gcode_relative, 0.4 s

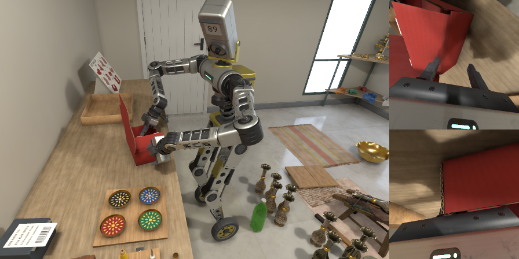R 470 -64 28, 57 5 -82, -11 99 -2, 9. L 459 210 74, 35 -61 -72, -8 74 -67, 66. Base. Camera 556 1011 706, -30 -80 -53, -94 33 3

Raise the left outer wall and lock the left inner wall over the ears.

T1 G91 G1 X0.0 Y0.0 Z0.0 A0.0 B0.0 C0.0 S7.2
T2 G91 G1 X2.0 Y-44.2 Z11.9 A7.1 B-5.5 C4.3 S66.4
